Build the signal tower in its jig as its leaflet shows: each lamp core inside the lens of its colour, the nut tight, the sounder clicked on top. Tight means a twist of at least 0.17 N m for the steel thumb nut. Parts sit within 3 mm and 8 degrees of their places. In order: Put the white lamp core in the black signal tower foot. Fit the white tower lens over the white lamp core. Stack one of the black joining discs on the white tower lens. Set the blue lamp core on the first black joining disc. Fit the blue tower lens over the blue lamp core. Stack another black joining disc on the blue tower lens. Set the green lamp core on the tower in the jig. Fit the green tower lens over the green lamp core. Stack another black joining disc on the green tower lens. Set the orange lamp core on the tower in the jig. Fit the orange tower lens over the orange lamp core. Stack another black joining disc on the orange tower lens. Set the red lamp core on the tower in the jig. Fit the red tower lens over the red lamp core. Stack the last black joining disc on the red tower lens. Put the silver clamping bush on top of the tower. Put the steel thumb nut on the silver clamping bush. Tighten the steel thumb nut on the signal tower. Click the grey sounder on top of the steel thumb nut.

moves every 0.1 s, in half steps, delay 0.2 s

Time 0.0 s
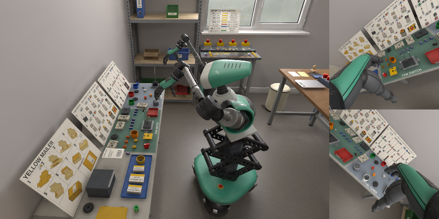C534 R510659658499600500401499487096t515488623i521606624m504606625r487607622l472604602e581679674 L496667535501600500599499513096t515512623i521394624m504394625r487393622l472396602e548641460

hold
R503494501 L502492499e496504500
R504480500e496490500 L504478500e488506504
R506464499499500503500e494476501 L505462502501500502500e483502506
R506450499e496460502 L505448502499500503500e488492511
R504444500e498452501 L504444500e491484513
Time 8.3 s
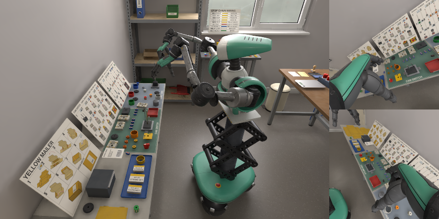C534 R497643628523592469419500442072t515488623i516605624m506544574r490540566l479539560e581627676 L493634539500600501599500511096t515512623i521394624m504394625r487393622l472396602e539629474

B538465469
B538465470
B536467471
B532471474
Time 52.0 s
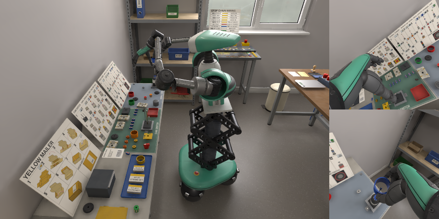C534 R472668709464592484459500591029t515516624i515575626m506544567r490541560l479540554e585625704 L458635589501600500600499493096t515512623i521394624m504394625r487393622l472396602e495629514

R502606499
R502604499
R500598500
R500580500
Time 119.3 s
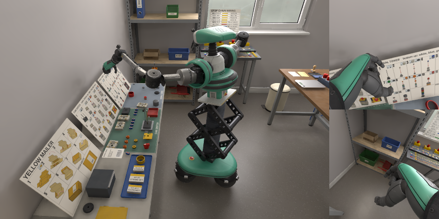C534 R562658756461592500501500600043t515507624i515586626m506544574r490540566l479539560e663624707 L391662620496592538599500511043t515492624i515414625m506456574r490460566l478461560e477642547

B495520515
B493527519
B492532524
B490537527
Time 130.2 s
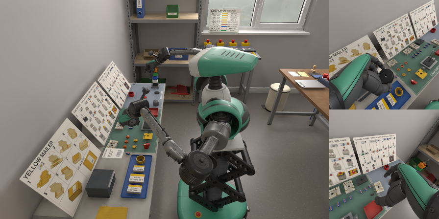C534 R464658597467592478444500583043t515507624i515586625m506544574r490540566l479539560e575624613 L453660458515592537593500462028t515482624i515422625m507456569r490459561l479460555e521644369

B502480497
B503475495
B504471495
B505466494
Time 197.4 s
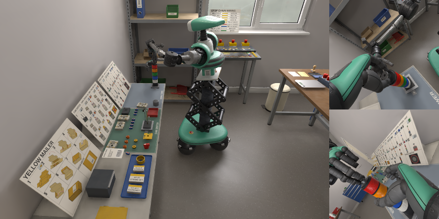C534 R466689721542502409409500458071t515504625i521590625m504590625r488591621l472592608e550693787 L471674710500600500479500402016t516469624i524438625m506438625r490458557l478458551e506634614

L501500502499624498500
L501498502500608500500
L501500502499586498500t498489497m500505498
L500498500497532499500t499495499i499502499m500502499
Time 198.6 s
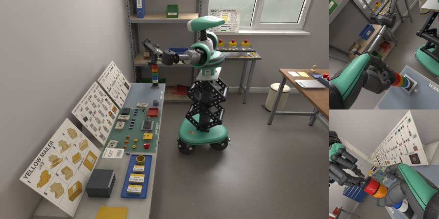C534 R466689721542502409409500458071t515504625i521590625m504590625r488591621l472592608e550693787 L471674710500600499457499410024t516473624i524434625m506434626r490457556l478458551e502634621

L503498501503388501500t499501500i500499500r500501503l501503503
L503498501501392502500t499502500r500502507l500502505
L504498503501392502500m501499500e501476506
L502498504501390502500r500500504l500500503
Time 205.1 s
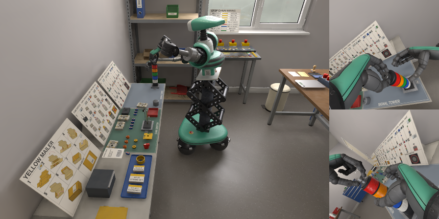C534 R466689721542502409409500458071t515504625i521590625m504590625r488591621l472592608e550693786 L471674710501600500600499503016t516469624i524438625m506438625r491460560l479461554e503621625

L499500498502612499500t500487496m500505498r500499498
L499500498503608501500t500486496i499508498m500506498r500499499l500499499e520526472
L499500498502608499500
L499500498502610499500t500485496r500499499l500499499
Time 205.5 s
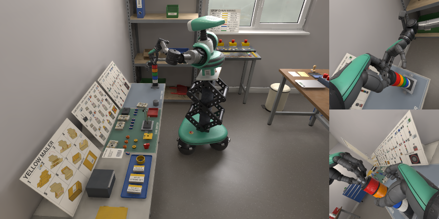C534 R466689721542502409409500458071t515504625i521590625m504590625r488591621l472592608e550693787 L471674710501600499570498429016t516469624i523438625m506438625r490459557l479460552e511631611

Re499500498 L498500501501616497500t500486496r499499499l500499499e463522534
L498500501501620497500t500488497i499507498
L498500501501624497500t500490497i499506498m500505498r499498499l500499500
L500500500501626497500t499492497i499505498m501504498
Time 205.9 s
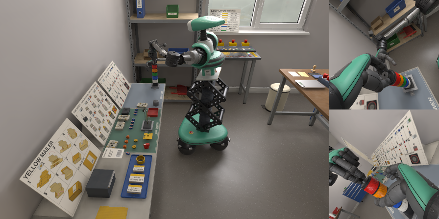C534 R466689721542502409409500458071t515504625i521590625m504590625r488591621l472592608e550693786 L471674710500600499502499400016t515468624i523437625m506438625r490458556l478459551e508634612

L501500502501626497500t499493498i500504499m501503499e445498599
L502500504499620498500
L501500502499602498500t500489497i499506498m500505498e467482590
L501500502497568499500t500491498i499505499m500504499
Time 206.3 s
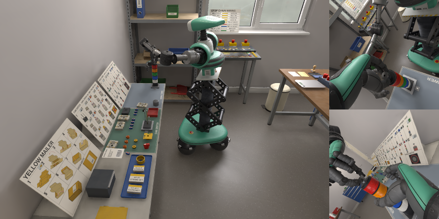C534 R466689721542502409409500458071t515504625i521590625m504590625r488591621l472592608e550693786 L471674710500600500434500425017t515469624i523438625m506437625r489457556l478458551e497636628

L502498499497508499500t500498500i500501500m500501500
L502500499498450501500t500501500i500499500m500499500
L501500497500408500500t500502500i500498500m500498500
L501500497500386500500t501502500i500497500m500498500e542500405
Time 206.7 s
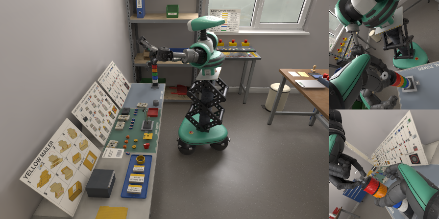C534 R466689721542501409409500458071t515504625i521590625m504590625r488591621l472592608e550693786 L471674710500600500404500472018t515469624i524437626m507437625r489457556l478458551e493634640

L501498497502376499500t501502500i500497500m500498500
L502496499502376499500t500503500i500497500m500497500
L503498501503378501500m500497499e556496420
Re499496507 L503498501501382502500
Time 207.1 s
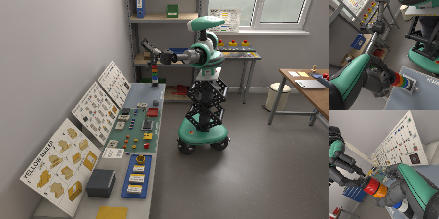C534 R466689721542502409409500458071t515504625i521590625m504590625r488591621l472592608e550693786 L471675710500600499446499416023t515472624i524434626m507434625r489457556l478458551e500634623

L503496501503386501500t500501500i500498500m500499500r500502504l501502503
L503500501503390501500t500501500r500501503l500501503
L502498504503392501500r500502506l501502505e512478494
L502498504500392500500t500501500r500501503l500501503
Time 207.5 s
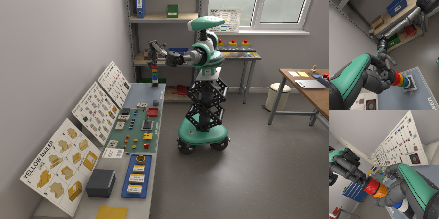C534 R466690721542502409409500458071t515504625i521590625m504590625r488591621l472592608e550693787 L471674709501600499524499403028t515474624i524432626m507431625r490457556l478458551e510634610

L502496504500388500500r500500502l500500502
L501498502498382501500r500500502l500500502
L501498502499378503500e456442585
L499500503499376503500r500500502
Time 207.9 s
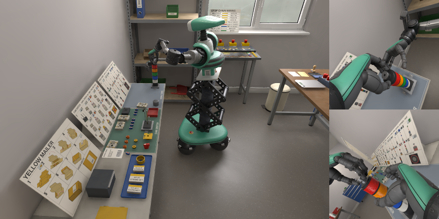C534 R466689721542502409409500458071t515504625i521590625m504590625r488591621l472592608e550693787 L471674710502600500578499437029t515475624i524431626m507431625r490459562l478460556e510629612

L498498501496386502500t500496500i500506500m500505500r500501503l501501502
L501498502496404500500e468466597
L501498502498434501500t500496500i500506500m500505500
L502498499498466501500t500499500i500501500m499500500
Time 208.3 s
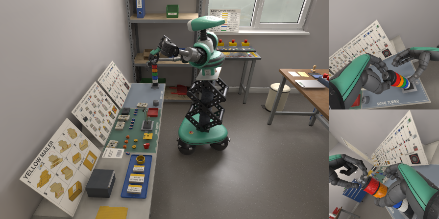C534 R466689721542501409409500458071t515504625i521590625m504590625r488591621l472592608e550692787 L471674710501600501597498524028t515475624i524432626m507432625r490459564l478461558e501619630

Lt501496499i499503499m499502499
L502500499t501489497i499506498m499505498r500500497l500499498
Ll501500497
Li499506498r500500497l501499497
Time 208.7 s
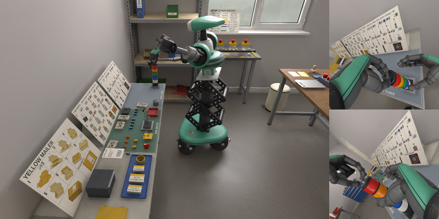C534 R466689721542501409409500458071t515504625i521590625m504590625r488591621l472592608e550693787 L471674710501600500586499552021t515472624i524436626m506435625r490460566l479461559e499616638

L500500500500518500500t501490498m500504499r500500497l501499497
L500500500500546500500i499506499
L501500497500578500500r500500497l500500498e524518427
L501500497500602500500i499506498r500499497l500500498
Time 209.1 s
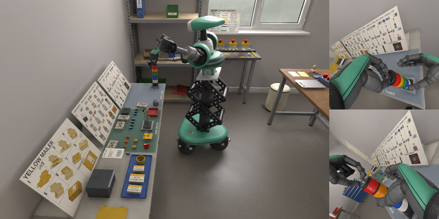C534 R466689721542501409409500458071t515504625i521590625m504590625r488591621l472592608e550693787 L471674710501600500588499548017t515470624i524438625m506437624r490460562l479460556e499617637

L501500497500618500500t500489497i499507498m500505499l500500498
L502500499502624499500m500505498r500499497l500499498
L501500497502620499500e546548423
L499500498502614499500t499490497r500499498l500499499
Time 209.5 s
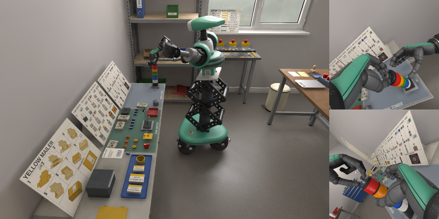C534 R466689721542502409409500458071t515504625i521590625m504590625r488591621l472592608e550693787 L472674710501600499599499486017t516469624i524438625m506438625r490459559l479460553e505623621

L500500500503610501500t498491497i499506498m500503499l500499499
L499500498502608499500t498492497r500499499
L497500499502608499500r500499499
L497500499502614499500t499490497m501504498
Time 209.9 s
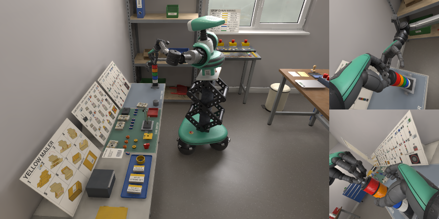C534 R466689721542502409409500458071t515504625i521590625m504590625r488591621l472592608e550693787 L472674710501600499559499419017t516469624i524438625m506438625r490458557l478459551e511631610

L500500500502620499500t500487496i499507498m500505498
L500500500501624497500t500486496m500506498
L499500503499624498500t500485496
L499500503499624498500i498508498m500507498
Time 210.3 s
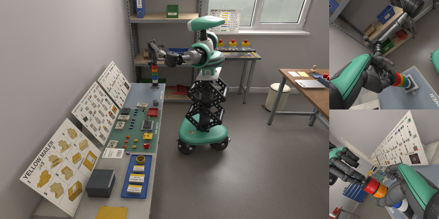C534 R466689721542502409409500458071t515504625i521590625m504590625r488591621l472592608e550693787 L471674709499600500485500401017t515470624i524438625m506438624r490457556l478458551e506634614

L501500502499622498500e449498604
L503500501498606496500t500487496m500507497e463488595
L501500502497578499500t500491497i499506498m500505498
L500500500497520499500t500497499i500502499m500501499
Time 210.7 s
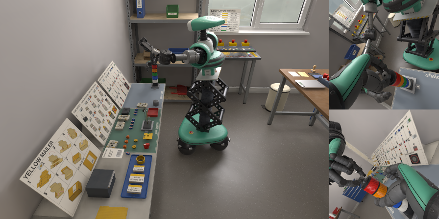C534 R466689721542502409409500458071t515504625i521590625m504590625r488591621l472592608e550693787 L471674710499600501416500445016t515469624i524438626m506438625r490457556l478458551e496636632

L501500497497462499500t500501500i500499500m500499500e512496470
L501500497500414500500i500498500m500498500
L501500497500390500500t500501500i500498500m500498500
L501500497500378500500t501502500i500497500m500498500e551502398
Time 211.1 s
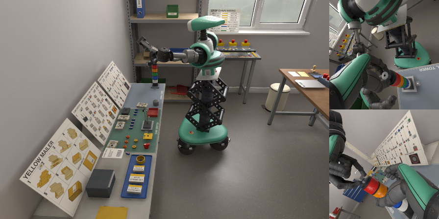C534 R466689721542501409409500458071t515504625i521590625m504590625r488591621l472592608e550693787 L471674710500600500405500469018t515470624i524438625m506437625r490457556l478458551e494634638

L502496499500376500500t500504500i500494500m500496500r500501501l500501501
L503496501503376501500i500496500m500496500r500503503
L503496501503380501500r500502506l501502505e556494434
L504498500503384501500t500501500l501501503
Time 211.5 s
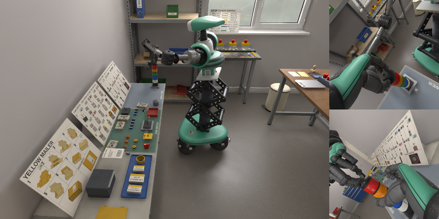C534 R466690721542502409409500458071t515504625i521590625m504590625r488591621l472592608e550693787 L471675710500600499460499408024t515472624i524433626m506433625r490458556l478458551e503634620

L504498503503388501500r500500503l501501506
L504498503503390501500r500500502
L502498504501392502500t500501501r500500502l500501504e496474513
L501498502500390500500r500500502l500500502
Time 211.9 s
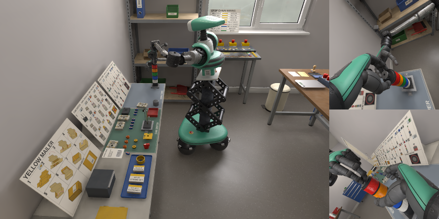C534 R466689721542502409409500458071t515504625i521590625m504590625r488591621l472592608e550693787 L471674709501600499538499408029t515475624i524431626m506430625r490460562l479460556e511633609

L499498503500384500500r500500502
L499498503499378503500r500500502e455446579
L499498503499376503500r500500502
L499496503498382501500t500494500i499505500m501504500e458446608
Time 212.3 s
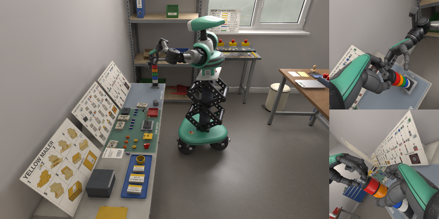C534 R466689721542502409409500458071t515504625i521590625m504590625r488591621l472592608e550693787 L472675710502600500586498450030t515476625i524431626m506430625r490460564l478461559e508628614

L501498502498400501500t500493500i499506500
L501498502496426502500m500505500
L502498499498460501500t500498499i500501500m499500500
Lt501493498i500503499m500502499r500500499l500500499
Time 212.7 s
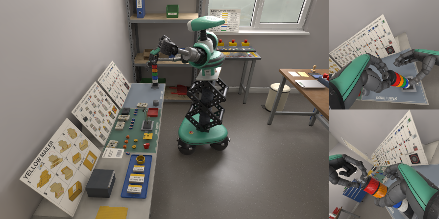C534 R466689721542501409409500458071t515504625i521590625m504590625r488591621l472592608e550693787 L471674710501600501593498536023t515472625i524435626m507433625r490460566l479461560e500618633

Lt502487496i499506498m500504498r500500497l500500497
Lt502483494i499508497m500507497l501500497
Lt502485495i499508497r500500497
Lt502485495i499510497m500506498r500500497l501499498
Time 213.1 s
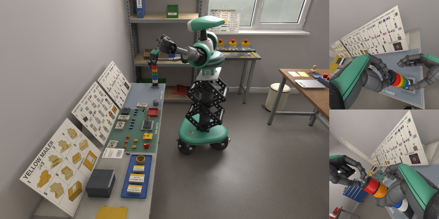C534 R466689721542502409409500458071t515504625i521590625m504590625r488591621l472592608e550693787 L471674710501600501586499551019t514470624i524436626m506435625r490460566l478461559e499617638

Ll501500498
R504500494 L500498500500512500500r500500497l500500498
R509500482 L500500500500540500500r500500497l500500498
R515500468500498500500t500502500i500498500r500499500l500499501 L502500499500572500500e521516436
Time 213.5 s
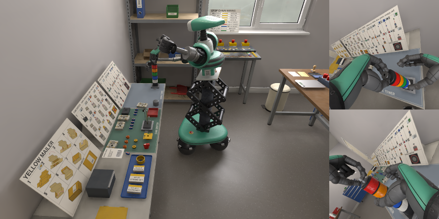C534 R466689721542502409409500458071t515504625i521590625m504590625r488591621l472592608e550693787 L471674710501600500586499551017t515468624i524437625m506436624r490460561l479460555e499617638

R521500453500496500500t500507500i500495500m500498500 L501500497500598500500r500499497l500499498
R524500445500490500500t500503500i500497500m500497500r500497500l501497501 L501500497500616500500e543544395
R525500443500484500500t500504500i500497500 L501500497500622500500
R524500450500478500500t500501500i500498500 L501500497502622499500r499499499l500499499
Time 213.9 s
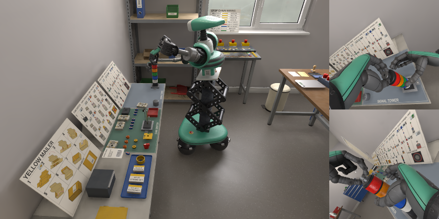C534 R469689715543502410410500457068t515506625i521588625m504590625r488590621l472591608e551694786 L472675710501600500599499511017t515468624i524437625m506437624r491460558l479460553e502620627

R521500462500476500500t500502500r500497500l500499500 L499500498502616499500
R520500472500476500500t500507500i500495500m500498500r500495500l499497500 L499498498502610499500e525528465
R517500480500476500500t500502500i500497500m500495500l499498500 L500500500502608499500r500498499l500499499
R516500487500476500500t500504500i500497500m500498500r500495500l499498499e472472480 L498498501502608499500
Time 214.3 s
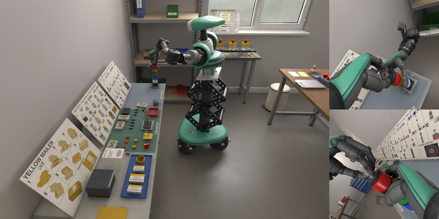C534 R474690705555501417417500445062t515509625i521585625m504587625r488587621l473587610e548693780 L472674710501600499575498434017t515468624i524437625m506437624r490459557l478459552e510630611

R512498492500478500500t500501500i500498500m500497500l499508498e470466486 L498500501502610499500
R511498495500480500500t500501500i500499500m500499500r500495500e471464488 L498500501502614499500
R509498495501484502500t500506499i500496500m500497500l500504499e478470488 L500500500501620497500
R507500496501488502500t500499500i500499500m500499500r500499500l501500500e487478491 L500500500501622497500
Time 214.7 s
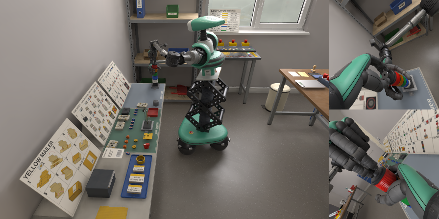C534 R477690702568501427427500432054t515514625i521581625m504584625r488581621l473584610e543688776 L471674710500600499511499401017t515468624i524437625m506437624r490457556l478458551e509633612

R505500497t500504500i500495500m500495500r500496500l500495500e491490496 L501500502501624497500
Rt500504500i500495500m500495500r500495500 L501500502499624498500t498486496
Rt500504500m500495500l500496500 L501498502499612498500
Rt500504500i500495500m500495500r500495500l500496500 L501498502500590500500t497487496i498509497m500504499
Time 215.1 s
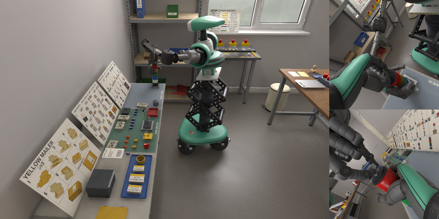C534 R479690702574502433433500426050t515515624i521579625m504581625r488578621l473588609e539683774 L471675710500600500434500425016t518468624i524436625m506437624r490457556l478458551e499634626

Rt500503500i500495500m500495500r500495500l500495500 L502500499498538501500t499494498i499504499m500501499e491494531
Rt500503500i500495500m500495500r500495500 L502500499498478501500t500500499i501500500m500499500
Rt500504500i500495500m500495500r500495500l500496500 L501500497498426501500t500501500i500499500m500499500
Rt500504500i500495500m500495500r500495500l500495500 L501500497500396500500t501501500i500498500m500498500e535504413
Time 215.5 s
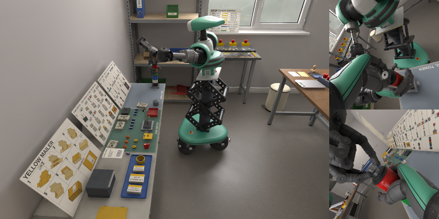C534 R479690702574502433433500426038t515521624i521572625m504575625r488571621l473581609e539683775 L471675710501600501403501474016t518468624i524436625m506438624r490457556l478458551e493634640

Rt500499500i500495500m500495500r500495500 L503498496500380500500t501501500i500497500m500498500
Ri500495500m500495500r500495500l500496500 L504498498500376500500t501502500i500496500m500497500e559496399
Ri500495500m500495500r500495500l500495500 L503498501500376500500i500497500m500498500
Ri500495500m500495500r500495500 L503498501503378501500t500503500r500501501l500501501
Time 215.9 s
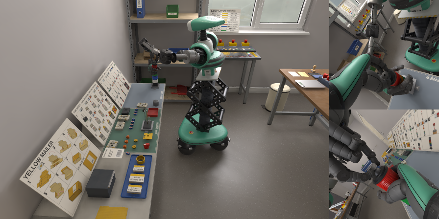C534 R479690702574502433433500426028t515524624i521566625m504568625r488565621l473576609e539683775 L471675710500600499437500423021t518471624i524434625m506435624r490457556l478458551e499634625

Ri500495500m500495500r500495500l500495500 L503498501503382501500t499503500m500499501r500502504l501502503
Ri500495500m500495500r500495500l500495500 L503498501503388501500t498502500m500498501l501502506e536490464
Ri500501500m500495500r500495500l500495500 L501498502501390502500t498502500r500501507l500501503
Rm500495500r500495500l500501500 L502496504501392502500r500501505
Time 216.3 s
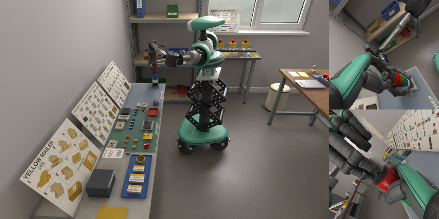C534 R479690702574502433433500426025t515521624i521560626m504562625r488559622l472571609e539684775 L471675709501600499514499401027t518474624i524431625m506433624r490458557l478459552e509634611

Rm500495500r500495500l500502500 L502498504501390502500t499501500r500501504l500500502e488466524
Rm500495500 L502498504501386502500m500499500r500500502
Rm500495500 L501498502499378503500r500500502
Rt500507499i500497499m500500499r500501500 L499496503499376503500l500500502e452444596
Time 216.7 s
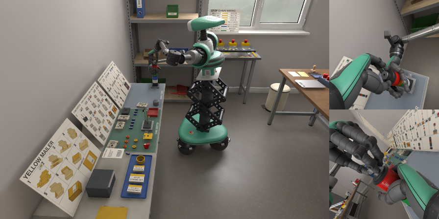C534 R479690702574502433433500426023t515521624i521561626m504556625r488553622l472569609e539683774 L472675710502600500577498437029t516475624i524431625m506432625r490460564l478460555e511629611

Rt501513498i500494498m500499499l500499500 L499498503499378503500t499498500i500503500m500502500l501501502
Rt501519496i500491497m500499498 L499498503499394503500t499496500i500505500m500504500e465456600
Rl500498500 L501500502496416502500i500505500m500504500
Ri499493498m500497498r500498500l501497500 L500498500498450501500t500496500i500504500m500504500
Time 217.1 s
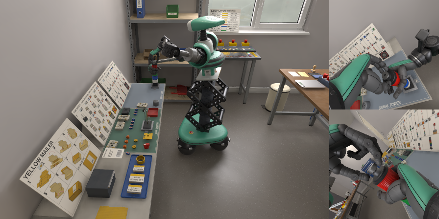C534 R479690702574502433433500426015t515526624i521558625m504553625r488552622l472569609e539683775 L471675710502600501599498515029t515475624i524432625m506431625r490460566l478460558e503620627

Rm500497500l501496499 Lt500499500i500501500m500501500
Rm500498500 Lt501497499i499502499m500501499
Rr500498499l500497500 Lt501492498i499505499m500503499r500500497l500500498
Lt501495499i499504499m500502499
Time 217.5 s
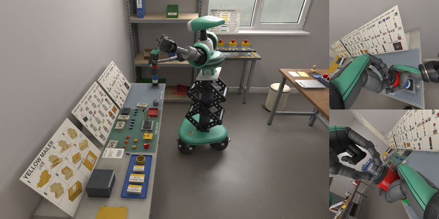C534 R479690702574502433433500426004t516533622i520554623m504550623r488551622l473568609e540683775 L471675710501600500586499552020t515471624i524436626m506436625r490460566l479461559e499616638

Rt500513496i500493498m500499499r500497499l500498500 L501498502498506501500t501493498i499505498m500503499r500500497l501500497
R500506500t502526489i500486494m500495497r501497498l501496499 L500498500500526500500t501486496i498508497m500506498r500500497
R500510500t503531485i499484492m501494496r501496498 L501500497500548500500t502477492i498513496m500510496r500500497l501500498
Rt502529487i499485493l501496500 L501498497500574500500t503475490i498515495m499511495r500500497l500500498e523518430
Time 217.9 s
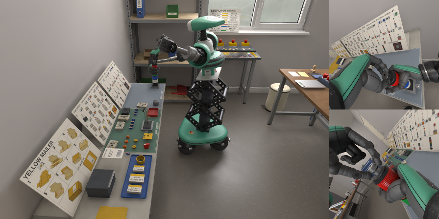C534 R479690702574502433433500426003t516533622i520553623m504549623r488550621l472566609e540683775 L471675710501600500586499550018t515469624i524437625m506436624r490460563l479461557e499616638

Rt501525490i497489496m500498499 L501498497500590500500t502472488i498517494m499512494r500500497l500500498
Ri495491496l500497500 L499498498500598500500t502469485i497519492m499514493l500500498
Ri498488495l501496499 L500500500502600499500t502466483i496521491m500516492r500499498l500499498
L500498500502600499500r500499498e541544426
